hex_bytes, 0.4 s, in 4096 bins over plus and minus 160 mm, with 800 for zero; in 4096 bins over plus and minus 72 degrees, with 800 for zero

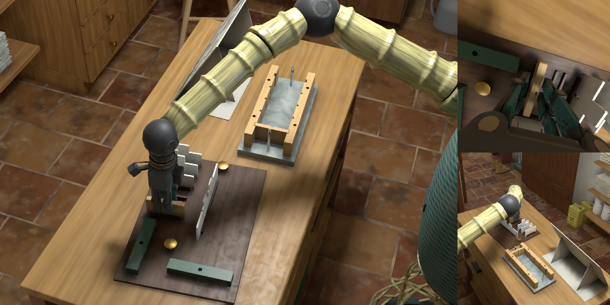R -137 1355 1141, -1 100 0, 21 0 98, 26. Camera 1415, 1 72 70, 100 -2 0

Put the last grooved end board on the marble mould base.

800800800800800800FF7
